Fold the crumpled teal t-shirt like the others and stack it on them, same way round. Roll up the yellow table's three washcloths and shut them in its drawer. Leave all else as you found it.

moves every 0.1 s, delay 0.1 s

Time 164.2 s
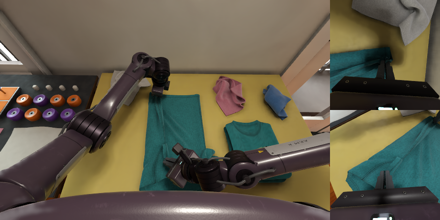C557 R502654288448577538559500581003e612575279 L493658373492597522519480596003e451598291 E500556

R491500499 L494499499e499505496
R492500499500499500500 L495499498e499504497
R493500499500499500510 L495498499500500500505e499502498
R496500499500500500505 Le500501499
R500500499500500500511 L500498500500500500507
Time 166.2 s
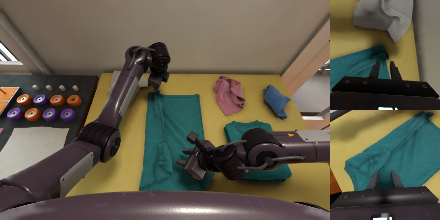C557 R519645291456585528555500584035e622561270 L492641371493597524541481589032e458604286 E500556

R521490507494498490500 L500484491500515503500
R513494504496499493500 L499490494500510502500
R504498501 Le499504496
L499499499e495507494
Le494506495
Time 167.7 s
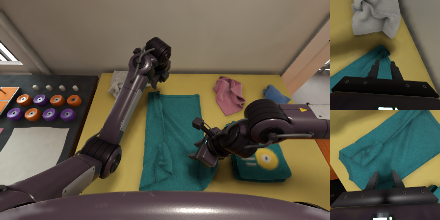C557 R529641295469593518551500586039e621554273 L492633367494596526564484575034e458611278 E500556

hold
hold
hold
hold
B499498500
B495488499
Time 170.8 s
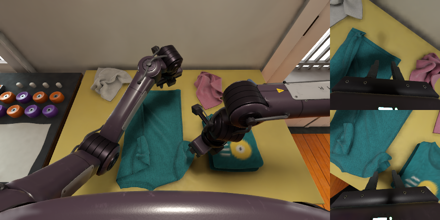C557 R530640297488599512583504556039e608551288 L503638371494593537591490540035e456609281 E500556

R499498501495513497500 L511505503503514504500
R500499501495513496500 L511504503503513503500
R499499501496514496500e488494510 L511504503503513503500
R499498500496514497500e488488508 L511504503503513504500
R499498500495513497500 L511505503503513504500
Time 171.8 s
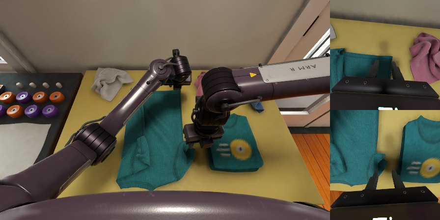C557 R530639298500600500598500517039e598545294 L514643374500588547600500500035e454605285 E500556

hold
hold
R498510495500502500500 L503506501498500500500
R497520492501504500497 L507513504496500500500
R497523491501505500500e495521504 L508516505496499500500
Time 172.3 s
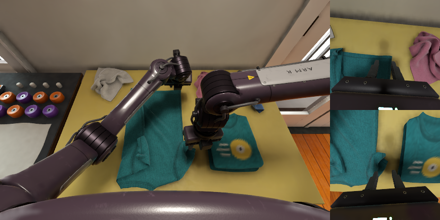C557 R530642297500600500599500515039e598546295 L515645375500589545600500500035e455604286 E500556

R496522491500505500500e500536500 L508515505496500500497
R496522491500505500500e504551494 L508515504496500500500e515484509
R497521491501505500500e504551490 L508514504496500500500
R498517494501503500500 L504512501
R499512497 L500510499
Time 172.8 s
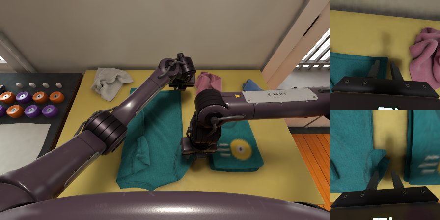C557 R528655293500600500600500506036e598569293 L520654378499593537600501500032e463597290 E500556

R499508499e498499501 L498508499
R499508499e498496502 L498508499
R499508500500500500497e498500501 L499508499
R499508500e499503500 L500507499
R500505499e499502500 L499504499
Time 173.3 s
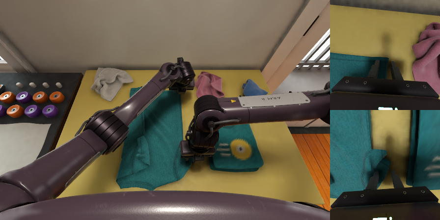C557 R528660293500600500600500506036e598569293 L520659379499593538600500500032e463597290 E500556

hold
hold
hold
L499499498
hold
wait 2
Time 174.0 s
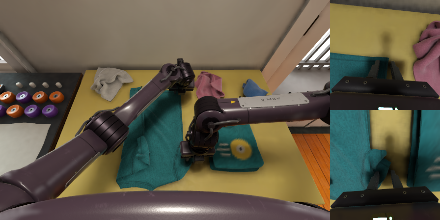C557 R529660293500600500600500506033e598569293 L520660379500593538600500500032e463597290 E500556

hold
hold
L499498498
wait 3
R499500499 L499500499
R498501499 L498501499
R497501499 L498501500
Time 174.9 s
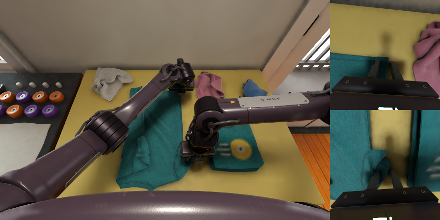C557 R528661293500600500600500506033e598569293 L520660378500593538600500500032e463597290 E500556

R497501499 L498502500
R498502499 L499502500
R498502499 L498502500
R498501499500500500496 L498502500500500500496
R498501499 L498503499
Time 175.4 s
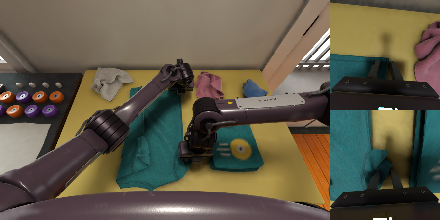C557 R527662293500600500600500506033e597570294 L519661379499593538600500500032e464596290 E500556

R498502499500500500491 L497503499500500500491
hold
R498501500500500499487 L497503498500500499493
R499501500500500499492
R499501500500501500492 L497503499499500500497
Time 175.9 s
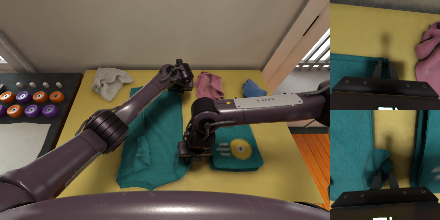C556 R527662293500600500600500506017e596570295 L519661380500592538600500500016e463596291 E500556

R499501499
R499501499500500499497 L497503498500500500495
R498502499
R498502499500500499497 L496503498500500500497
R498502499500500500500
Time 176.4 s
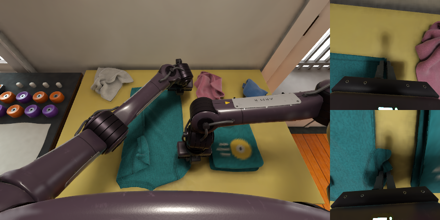C556 R526662293500600500600500506003e595570295 L518661380500592538600500500004e463597290 E500556

R499501499 L496503498
hold
R498502499 L496504498499499500500
L496504498499499500490
L497503498
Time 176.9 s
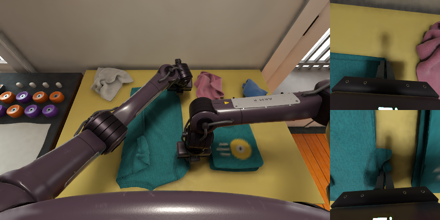C556 R525662293500600500600500506003e595570295 L518661380500593538600500501003e462597290 E500556

R499501499
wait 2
R497492499500496499500e494489506 L496498498500500498500
R494483499499492498500e488477512 L495494498500500495500
R490479500499490497500e483475514 L493490499500500494500
R487479499499490497500e478475514 L491488498500500494500
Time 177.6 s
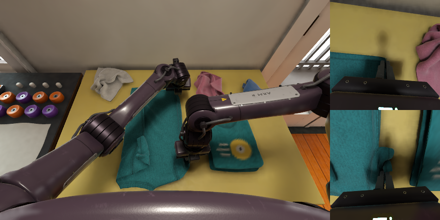C557 R524658293502600499599498513003e592566297 L516660379504593538600495501003e460599289 E500556

R483480498499491498500e475475513 L490488498500500494500
R480482499499491498500e471473513 L488489499500500494500
R477484500499490498500e466471511 L487491499500500494500
R475487500499490498500e464478508 L485493499500500495500
R472490500500491498500e463484506 L485493499500501495500
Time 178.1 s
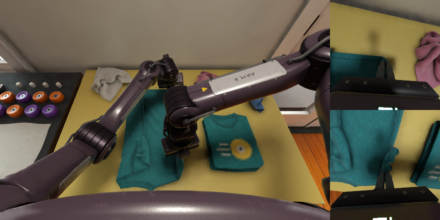C557 R512647293507600499594494534003e573548305 L510654379515591538599483501003e453605285 E500556

R472493499499491498500e462484504 L483496499500500494500
R471495499499491498500e461488502 L484497499500500494500
R472499499499491498500 L485499499500500494500
R473503499499490498500 L485502499500500494500
R475506500500490498500 L486502499500500494500
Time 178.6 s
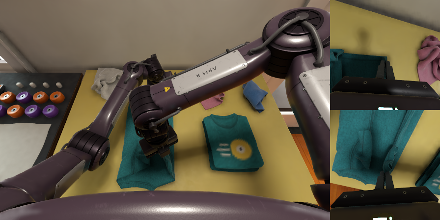C557 R498646293511599498587491548003e557544307 L502653379524589538596474500003e450608282 E500556

R477509499500491498500 L487504499500500495500
R480511499499491498500 L488505499500500495500
R483514500499490498500 L491507499500500494500
R487516499500490499500 L493508499500500494500
R492518499500491499500 L495509499500500495500
